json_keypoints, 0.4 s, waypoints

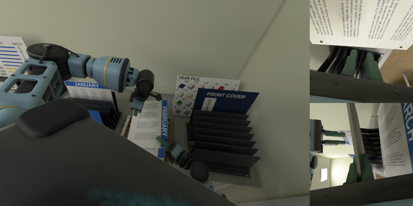R 336 151 168, 22 97 -6, 17 -10 -98, 5. L 381 316 234, -11 28 -95, -93 -36 1, 21. Base. Head 30 45. Camera 103 41 681, 61 35 -71, 50 -87 0
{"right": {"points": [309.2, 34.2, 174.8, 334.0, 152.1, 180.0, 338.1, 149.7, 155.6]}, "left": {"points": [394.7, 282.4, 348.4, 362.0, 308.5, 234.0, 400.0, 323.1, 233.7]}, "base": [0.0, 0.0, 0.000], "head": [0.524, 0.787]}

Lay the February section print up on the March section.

{"right": {"points": [289.6, 37.2, 118.5, 323.6, 152.3, 128.7, 323.9, 152.2, 108.7]}, "left": {"points": [392.1, 278.3, 323.3, 360.3, 303.4, 208.5, 398.1, 318.7, 208.6]}}
